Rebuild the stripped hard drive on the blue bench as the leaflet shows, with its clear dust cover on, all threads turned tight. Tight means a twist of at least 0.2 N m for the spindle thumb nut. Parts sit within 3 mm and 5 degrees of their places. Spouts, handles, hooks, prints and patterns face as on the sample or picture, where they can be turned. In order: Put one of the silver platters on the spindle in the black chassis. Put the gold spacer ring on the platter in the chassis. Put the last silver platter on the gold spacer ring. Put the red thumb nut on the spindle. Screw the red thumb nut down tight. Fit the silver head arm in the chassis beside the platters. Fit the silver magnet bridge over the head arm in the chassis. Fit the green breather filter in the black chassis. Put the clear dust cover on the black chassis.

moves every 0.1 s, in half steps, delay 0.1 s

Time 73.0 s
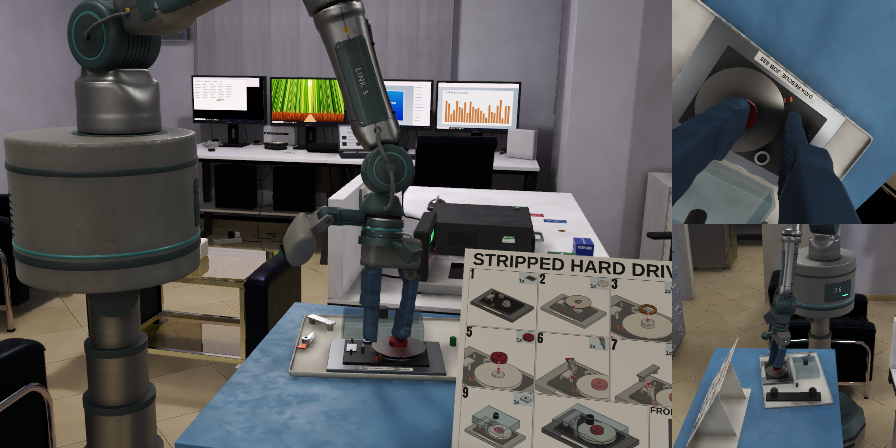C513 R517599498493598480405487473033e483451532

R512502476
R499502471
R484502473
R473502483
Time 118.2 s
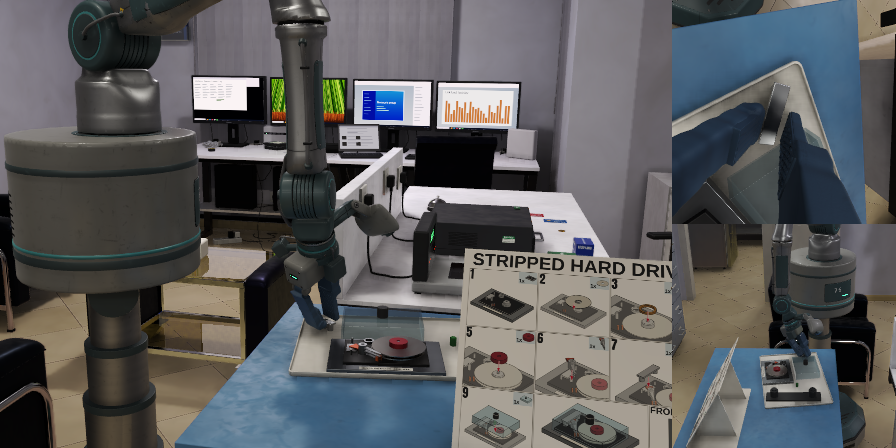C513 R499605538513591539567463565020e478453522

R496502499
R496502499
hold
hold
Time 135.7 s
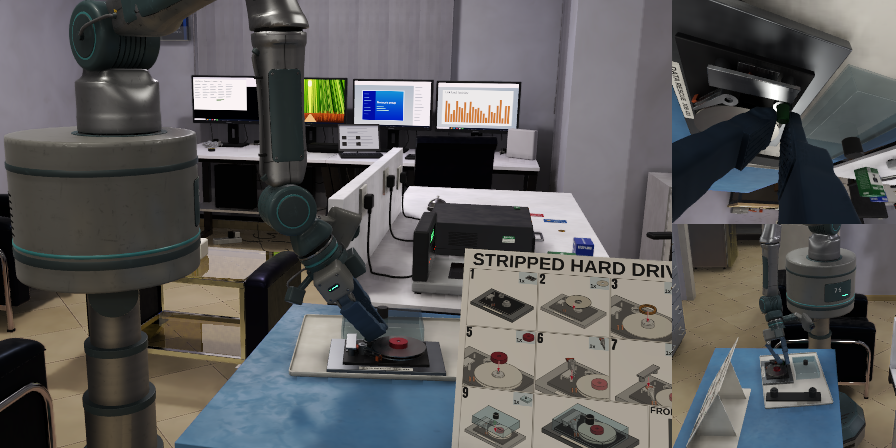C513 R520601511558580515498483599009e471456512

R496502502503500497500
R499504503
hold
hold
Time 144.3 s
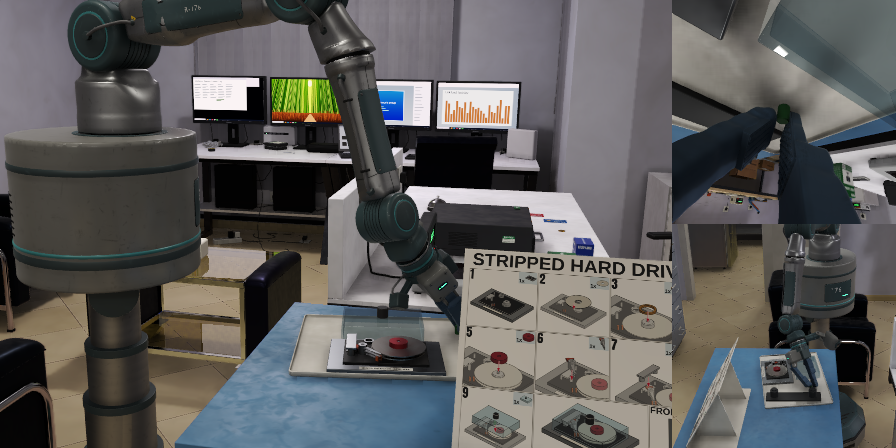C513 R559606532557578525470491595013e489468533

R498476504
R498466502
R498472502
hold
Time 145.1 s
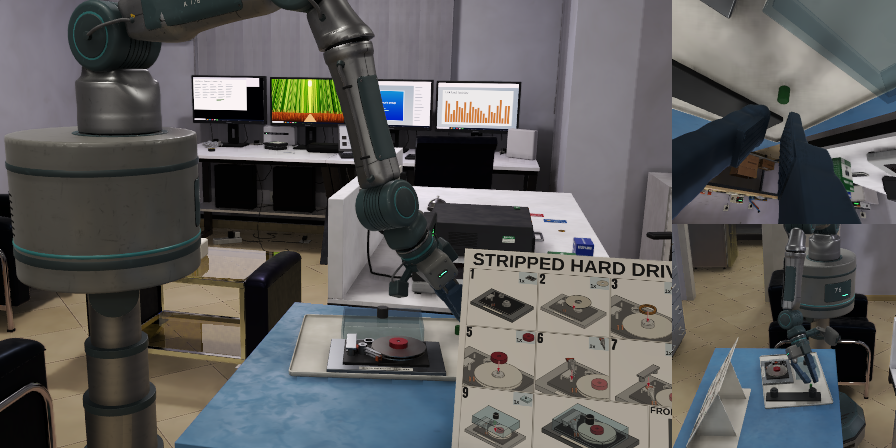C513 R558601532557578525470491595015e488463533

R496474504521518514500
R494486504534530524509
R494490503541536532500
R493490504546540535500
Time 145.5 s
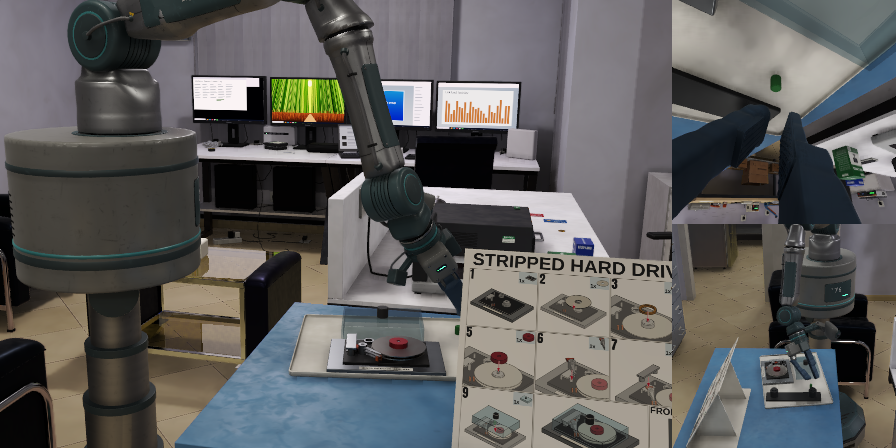C513 R558597533552580530484475595015e487460533

R493492504545542540500
R493494505544544543500
R493496504542544546500
R492496503538544546500
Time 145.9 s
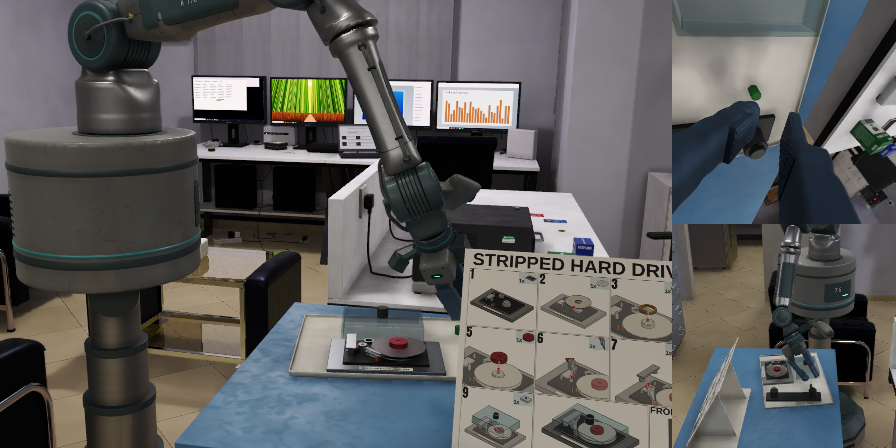C513 R557596533539581543524446581024e487464530

R492498501538544548500
R492498501536544549500
R492506502533542552500
R492512502531540551500
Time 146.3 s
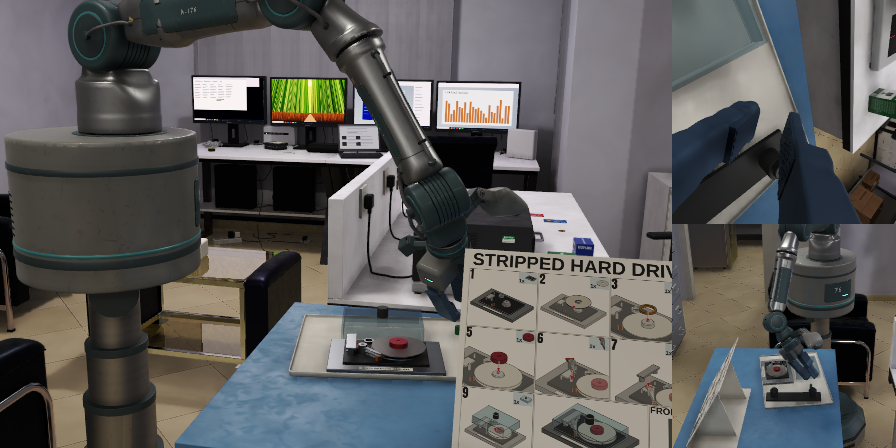C513 R556596533524579557571446545024e487475527

R492516503523530541500
R495516502515520527500
R497508503508510513500
hold
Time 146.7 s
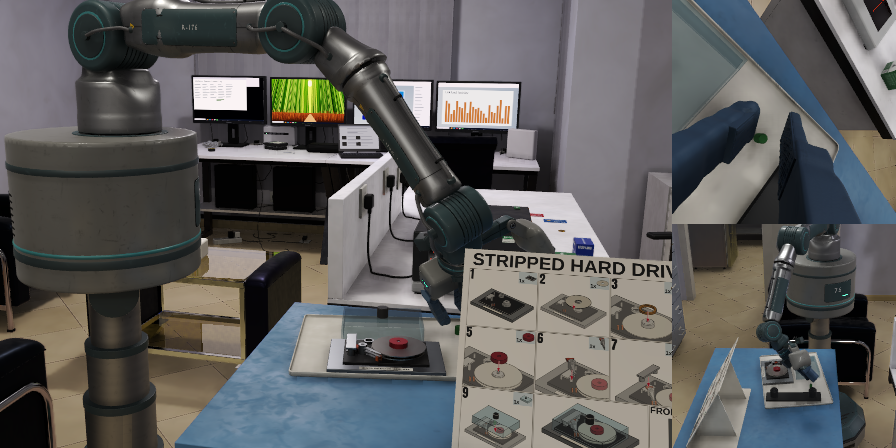C513 R555600534514575565590463522024e487486526

R498496501
hold
R498498501498502499491
R499504502
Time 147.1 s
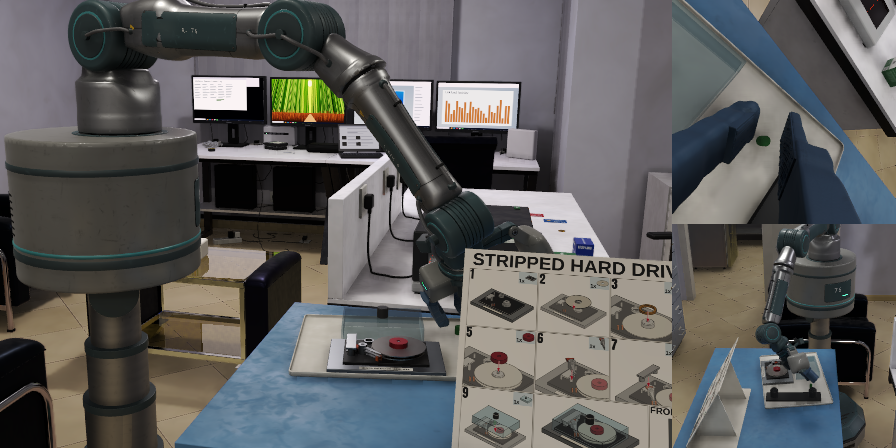C513 R555600534514574565591463522024e487486526

R501510502
R499516502
R498514501
R497510503
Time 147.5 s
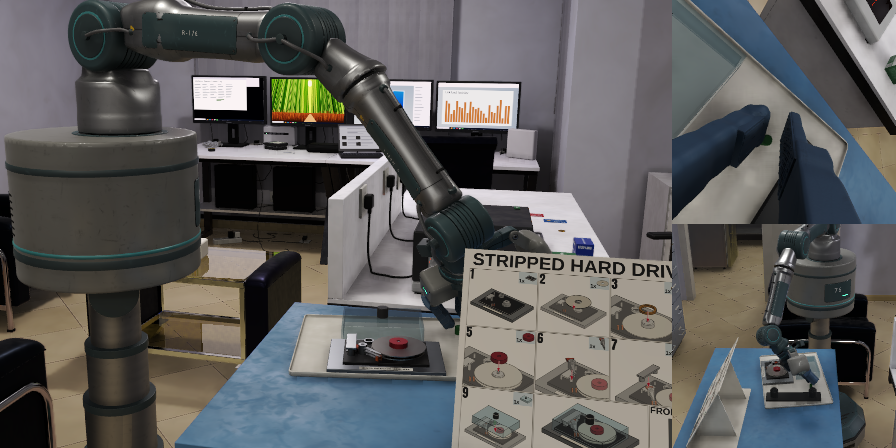C513 R555603534515575565591464521015e487488527

R498506501
R496504501
R496502501
R496500501
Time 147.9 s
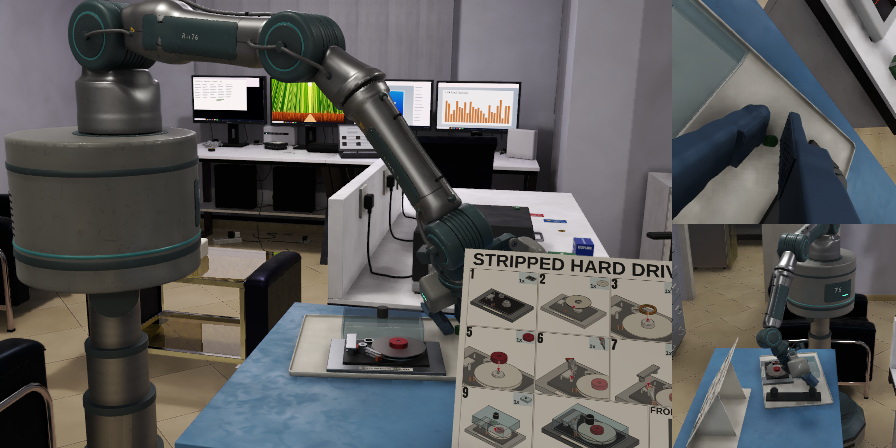C513 R555605534515575565591464521015e487490527

hold
hold
R496498501500500500493
hold
hold
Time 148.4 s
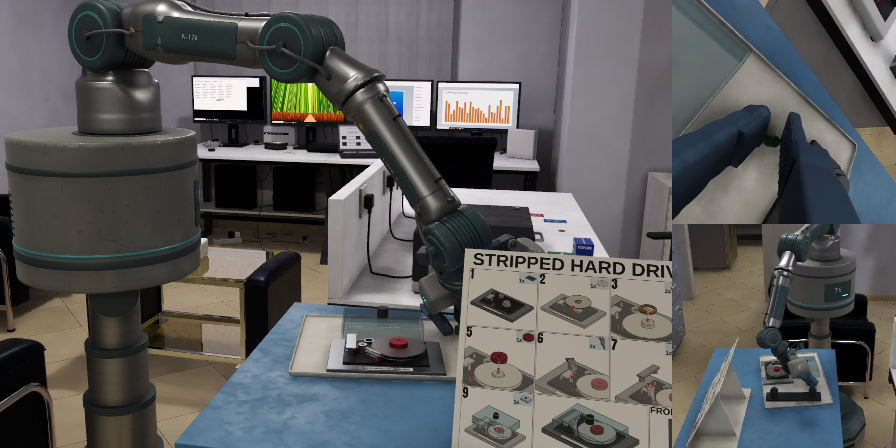C513 R555605534515575565591464521015e487490526

hold
R498498501501500498497
hold
R498496501500500500497
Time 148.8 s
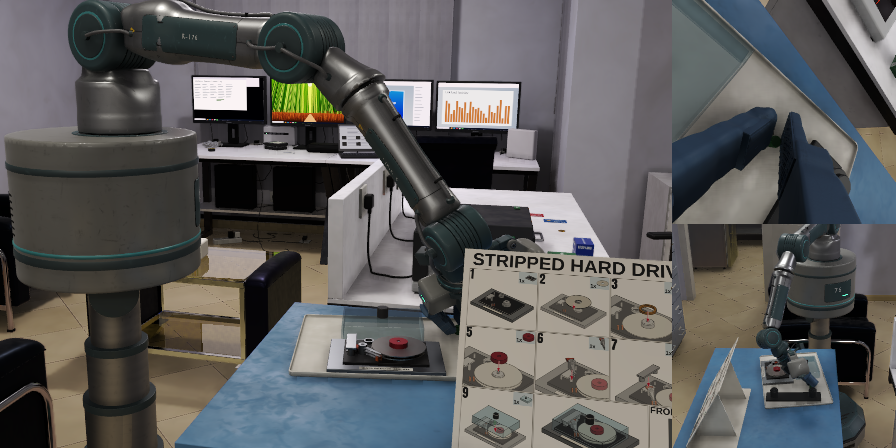C513 R555606534515574565591463521009e487491526

hold
hold
R495476503500498500500
R488456505500494500500
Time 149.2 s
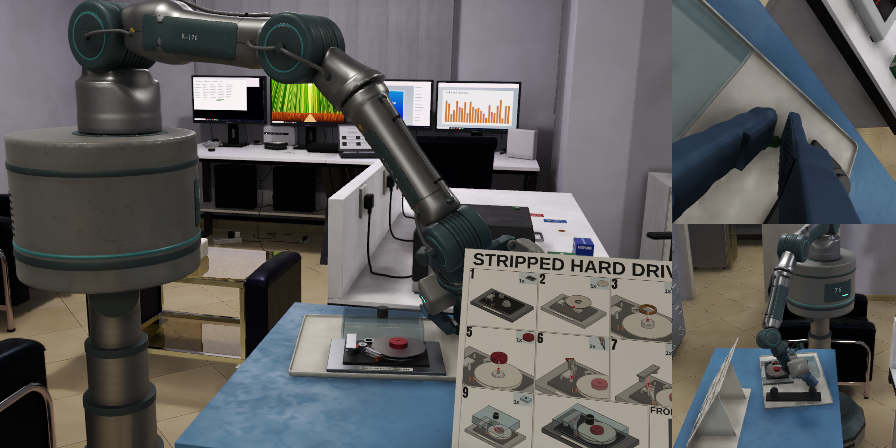C513 R555606534515575565591464521009e487491526

R462440508500480500500
R430442511500464500500
R405458505500450500500
R389480495500438500500
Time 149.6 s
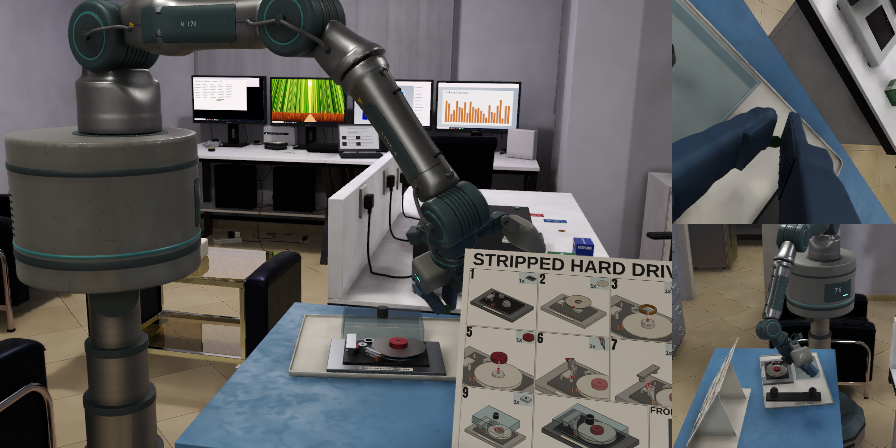C513 R547595535506575566587463534009e487479526

R388494474500432500500
R399498452500432503500
R410500426500434503500
R420502410500436503500
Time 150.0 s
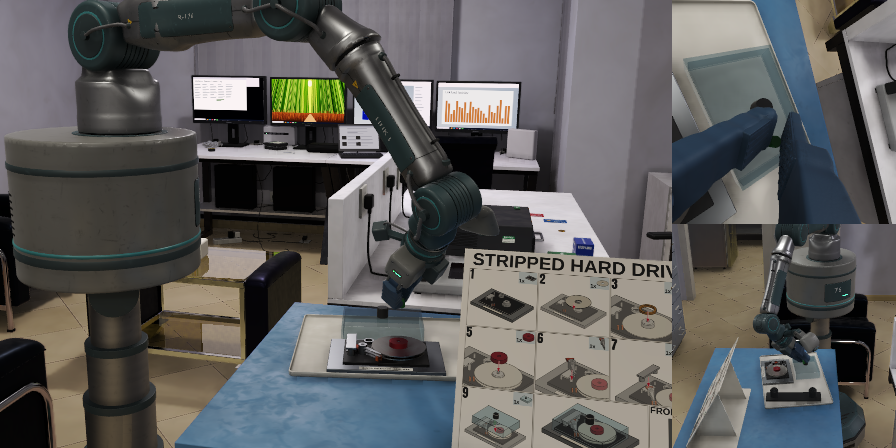C513 R525593530476575562562463569009e486476525

R438512419499448503500
R459522440499462503500
R479524468500480500500
R490518489500492500500
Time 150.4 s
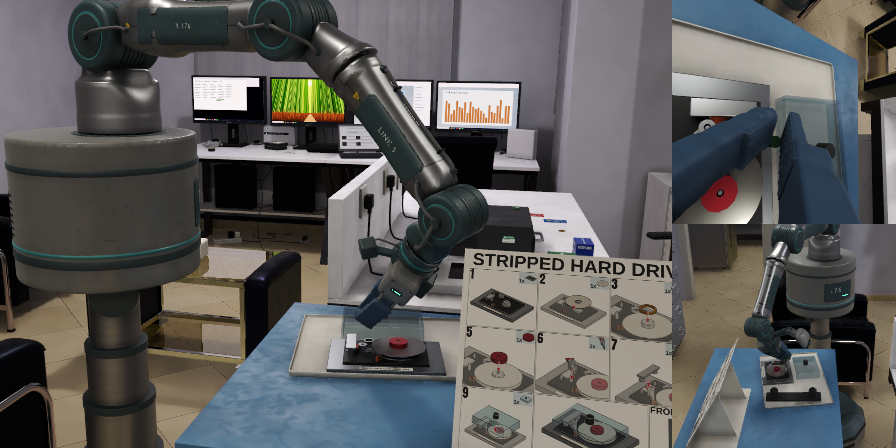C513 R513596514455575549533463587009e484484521

R494508500
hold
hold
hold
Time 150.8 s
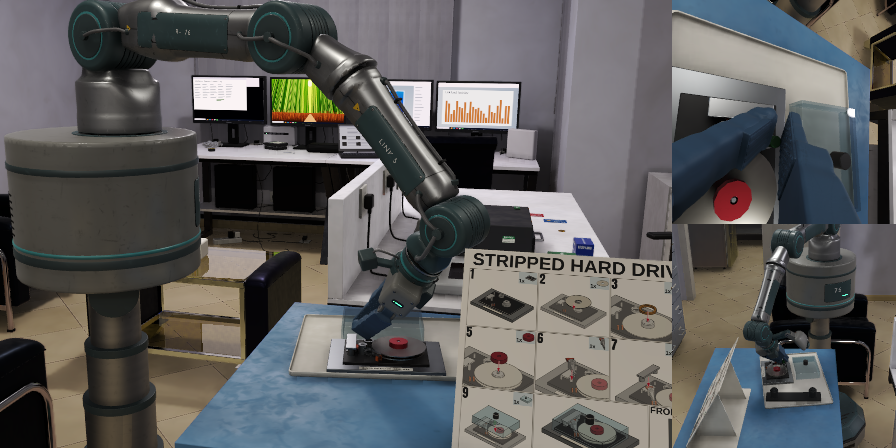C513 R512599512453574547529463588009e484487521

R497500503485500504500
R497504503471500508500
R499504504471500509500
R499504502477500507500
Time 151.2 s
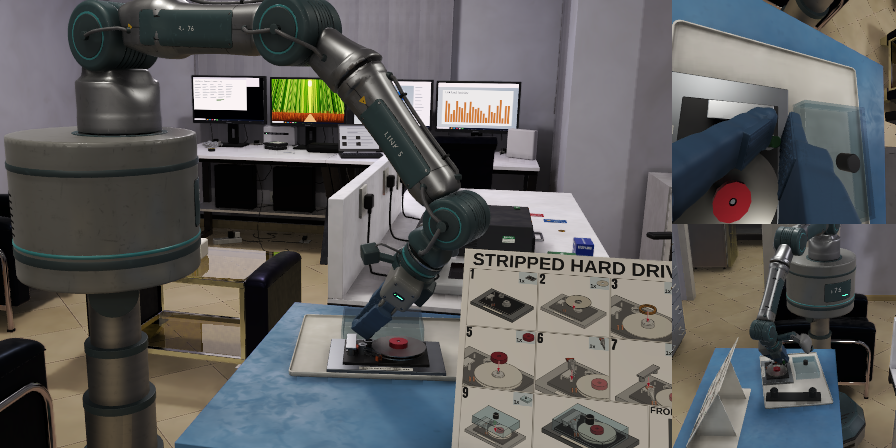C513 R512600512450578537531476592009e486484524

R498504501487500504500
hold
R497500505502500499500
R497500505506500498500
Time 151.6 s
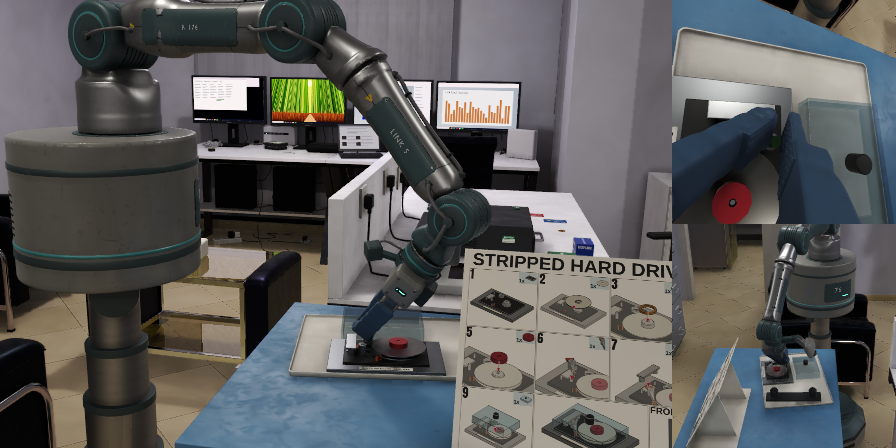C513 R512601512447579531532484594009e487483527

R499500503513500496500
R498498501520500492500
R496498499524500490500
R496498499523500493500
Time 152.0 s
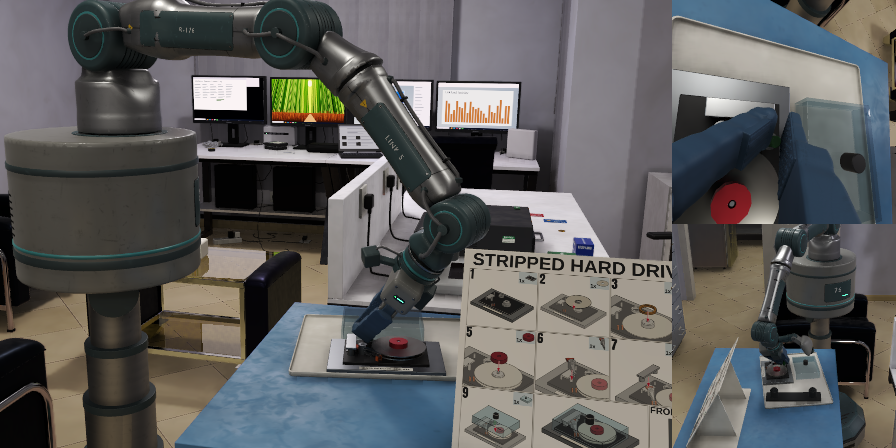C513 R512601513451577540531472591009e486485524

R496498499
R496498501504500499500
R496498501
hold
R496498501500500500503
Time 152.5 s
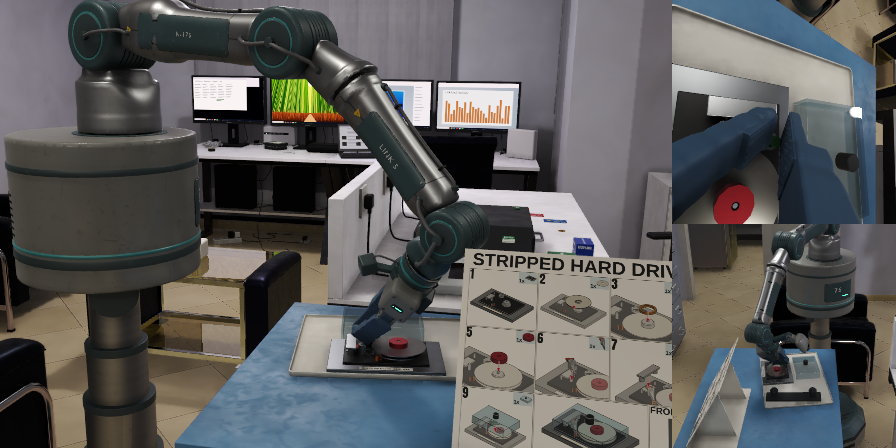C513 R512601512453575547530464588009e484489522

hold
hold
R497494503
R497490503
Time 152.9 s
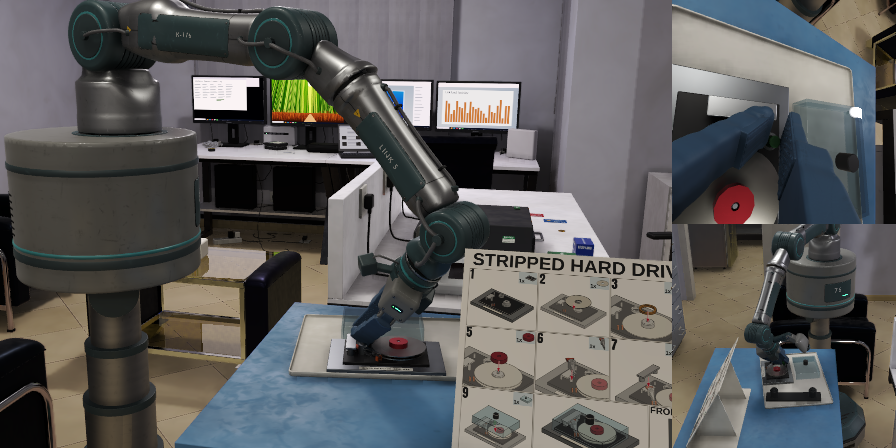C513 R512601512453575547530464588012e484489522

R497484503
R498478501
R499480496
R500488492
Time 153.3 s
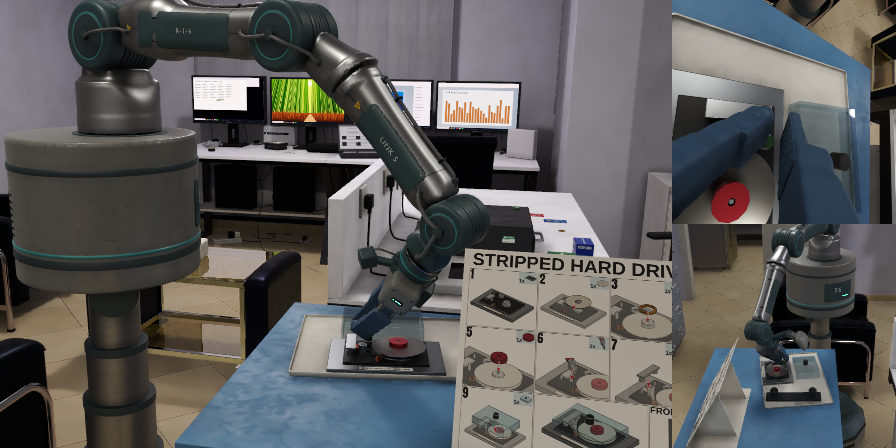C513 R512598512453575547530464588012e484486522

R499496488
R499500488
R496506493
R496510499
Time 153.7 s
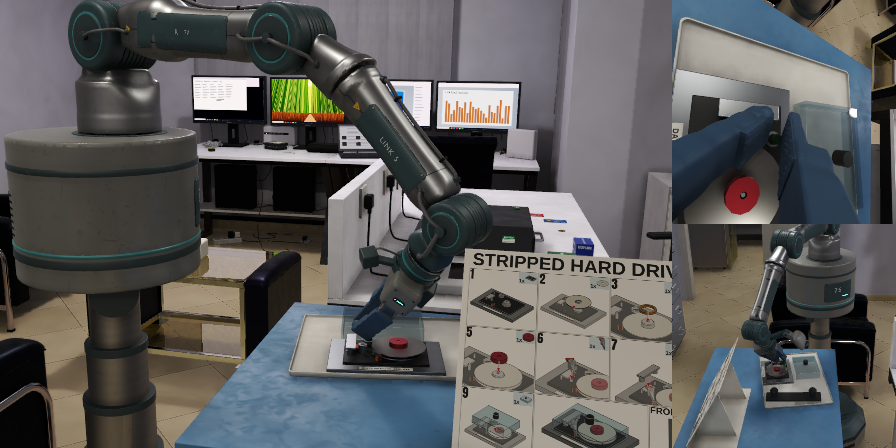C513 R512598510453575547530464588012e483487521

R495512504
R493514506
R493518504
R491522505
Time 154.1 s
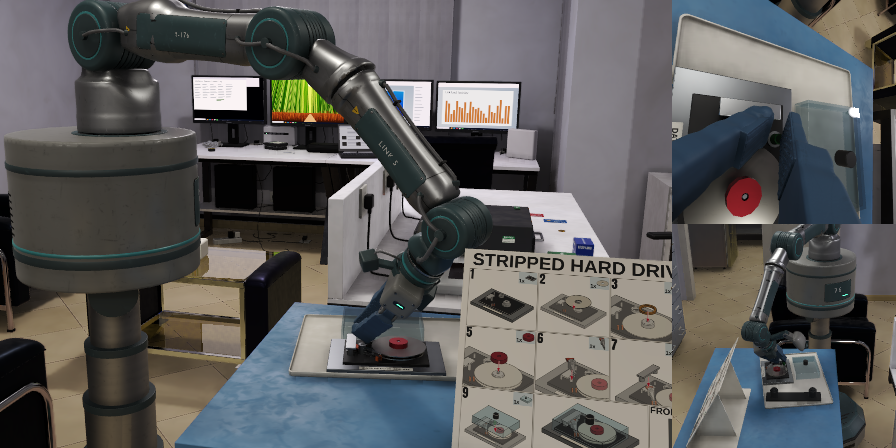C513 R512599510453575547530463588012e483489521

R491524505
hold
hold
R492514502
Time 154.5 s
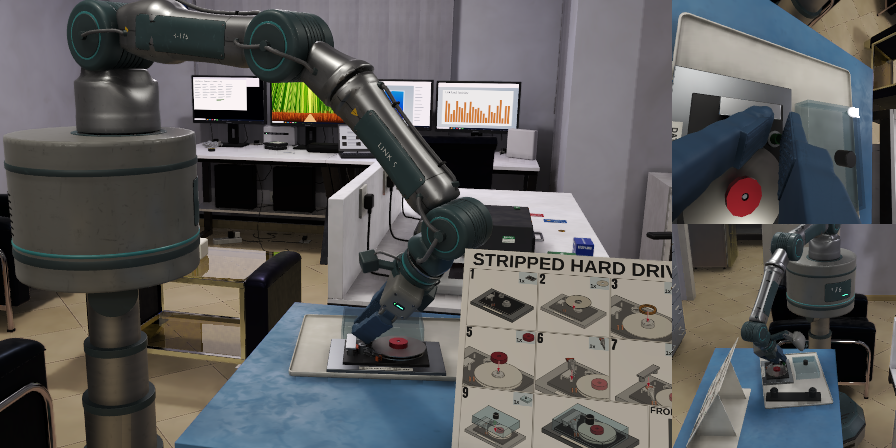C513 R512599510453574547530463588012e483490521

R494508502
R494500500
R496490501496500499512
R500472506493500496500
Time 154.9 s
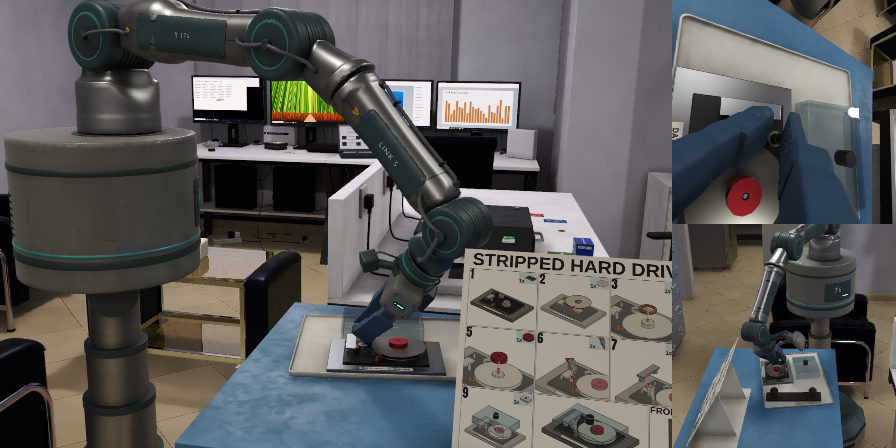C513 R512599510453574547530463588012e483490520

R505454517489500491500
R513458538477500478500
R521472556467502466500
R527486571458502458500
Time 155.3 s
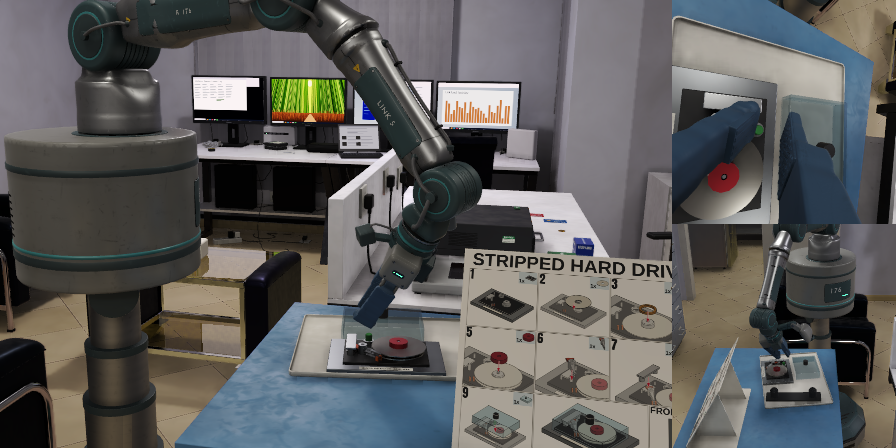C513 R514592515462585537526472592024e484471524

R532500578452504452500
R530508575455504453500
R523510558464502462500
R516510535479502475500
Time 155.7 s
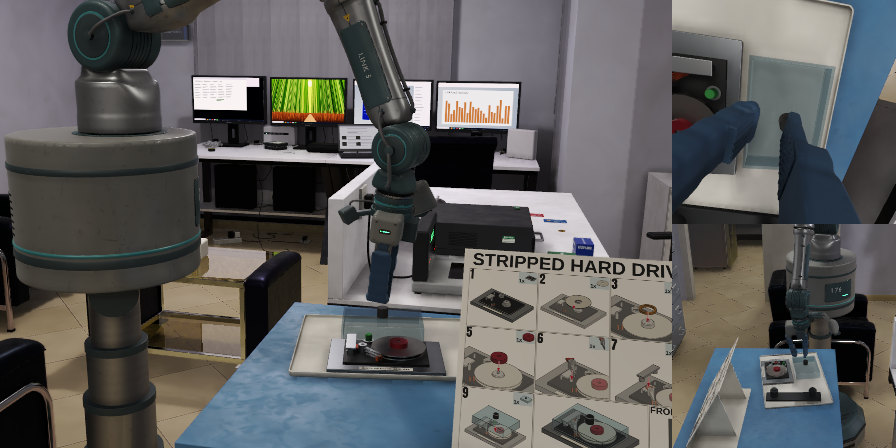C513 R521593531492599507523495597024e485445541

R508504515491500488500
hold
hold
hold
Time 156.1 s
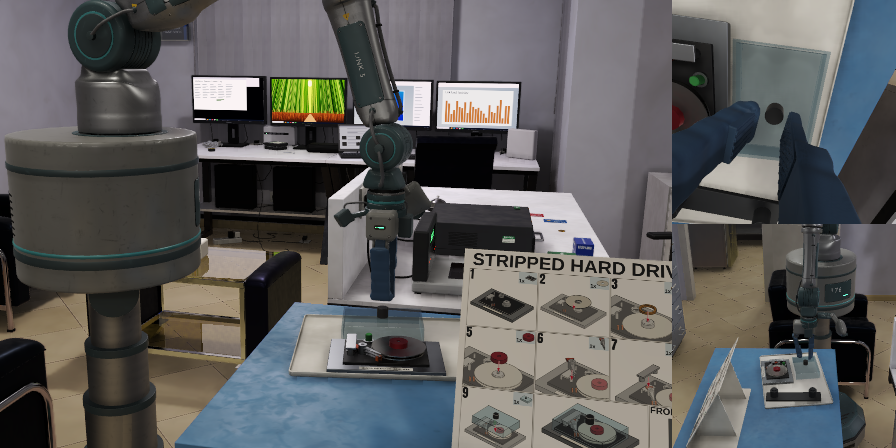C513 R522594533500600500523500597024e486442547

R491488479
R485484450
R478502413
R474524393
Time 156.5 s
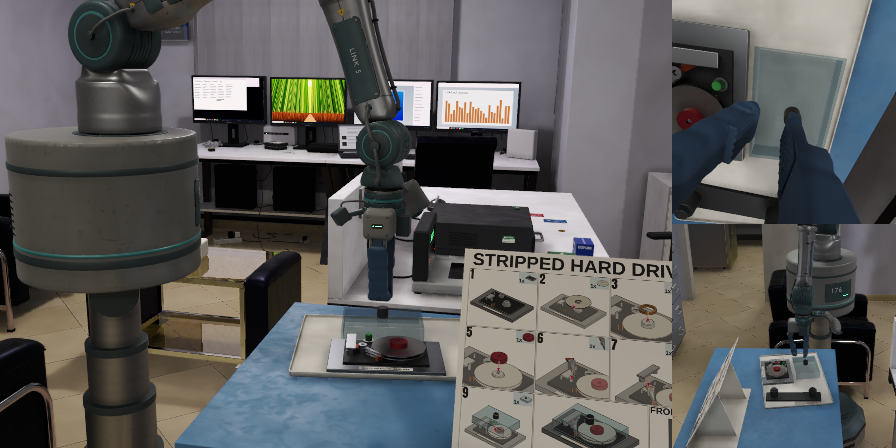C513 R521592526501600500523500597024e485441543

R475532405
R481526437
R491512471
R496502493
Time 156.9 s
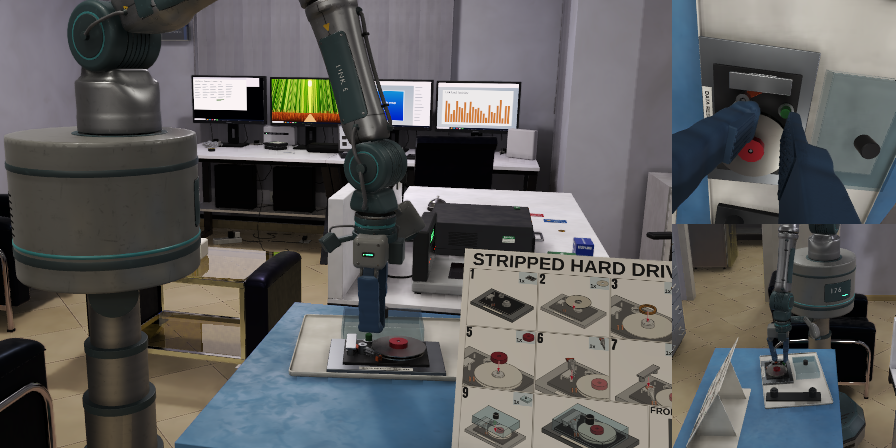C513 R516599508500600501523499597024e481448530

hold
hold
R498504500
R498510500
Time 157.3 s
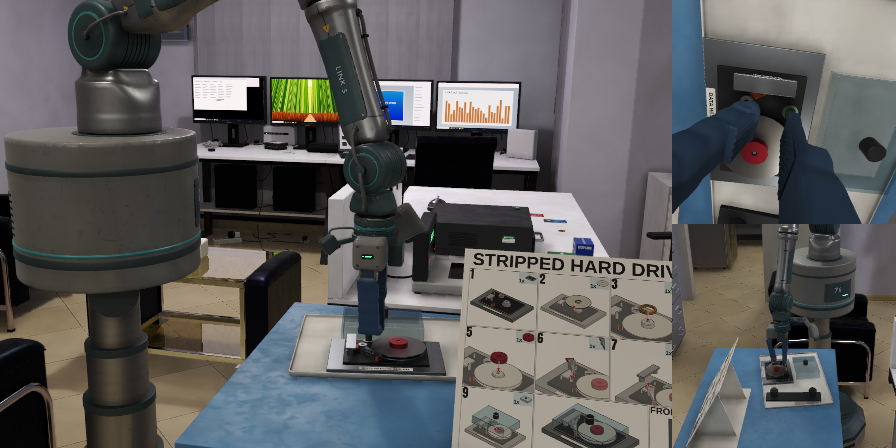C513 R516599508500600500523500597024e481449529

R498510502
R498508502
R498510500
R498518500
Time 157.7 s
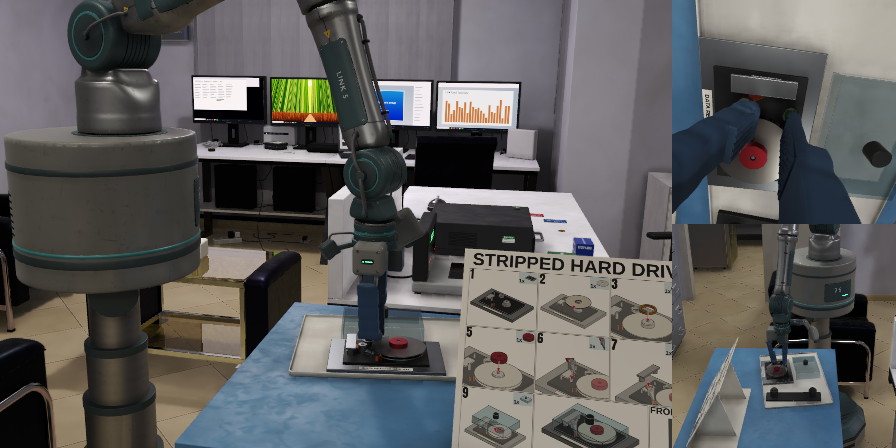C513 R516601508500600500523500597024e482451529

R498524500
R498530500
R498532500
hold
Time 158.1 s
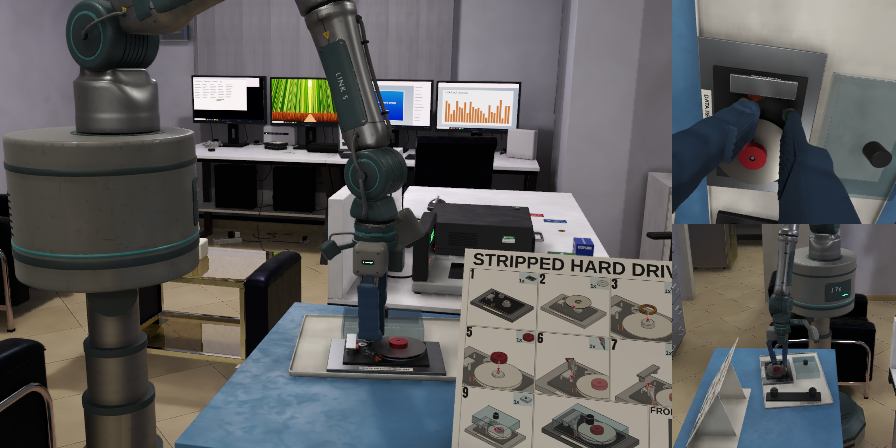C513 R516601508500600500523500597024e482452529

hold
R498522500
R498512500
R498502500
R498494500
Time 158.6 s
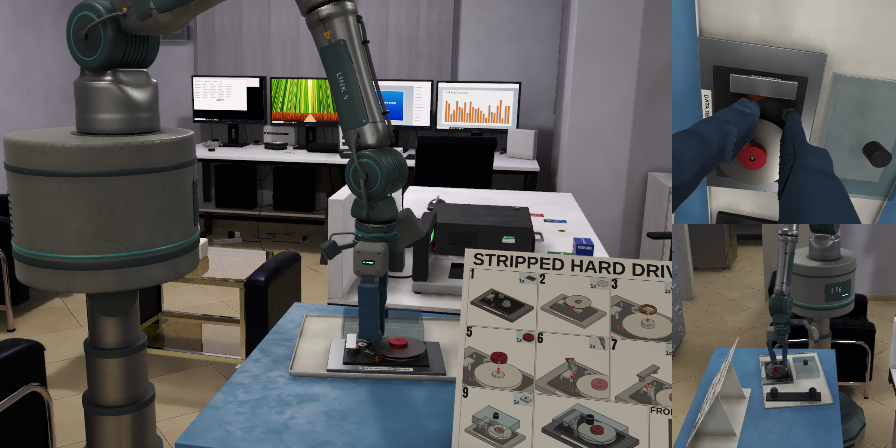C513 R516601508500600500523500597024e482451529

R498488500
R497482503
hold
hold
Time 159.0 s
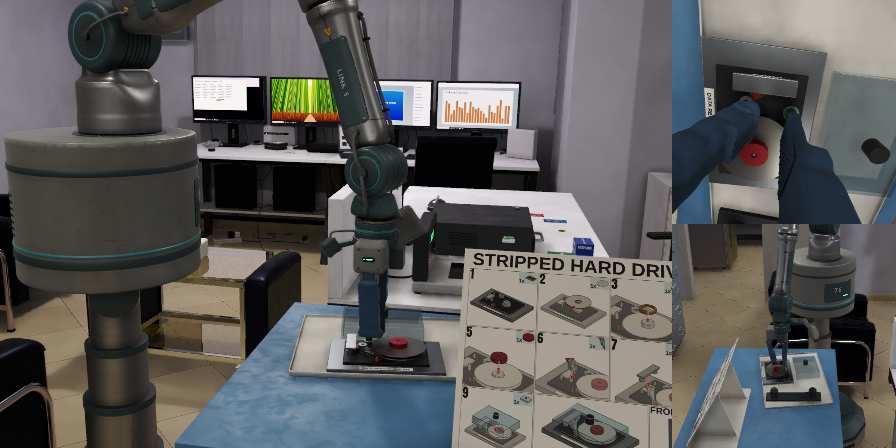C513 R517599508500600500523500597024e481449529

hold
R503474522
R510456551
R518460588
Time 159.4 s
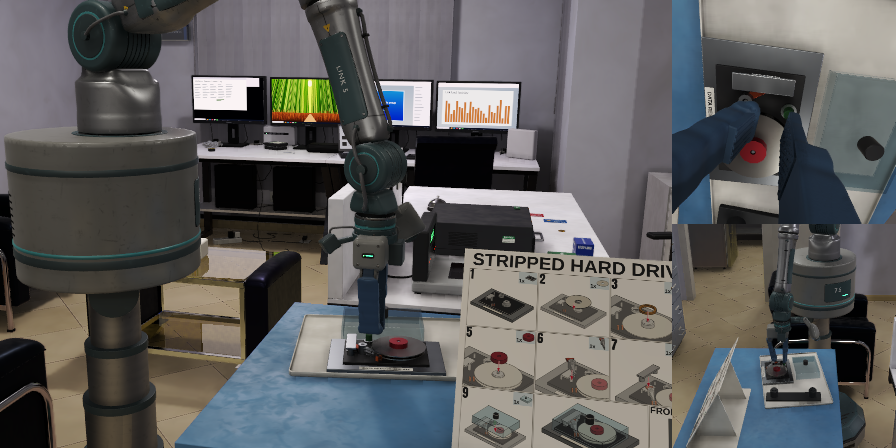C513 R517597510500600500523500597024e481447531

R522482608
R519500594
R513508565
R503506532502502500500
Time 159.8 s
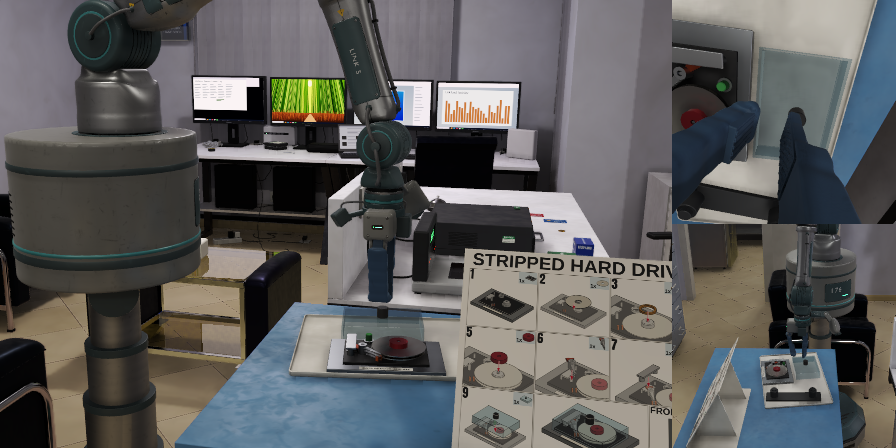C513 R522593529500600499523501597024e485442544

R498500511
hold
R498498500
hold
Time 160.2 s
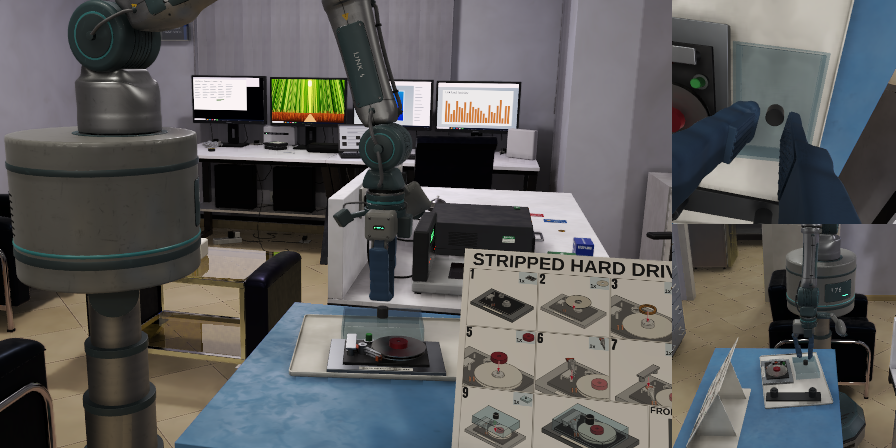C513 R522594533500600500524500597024e486442547

hold
R499508502
R499518502
R499522502
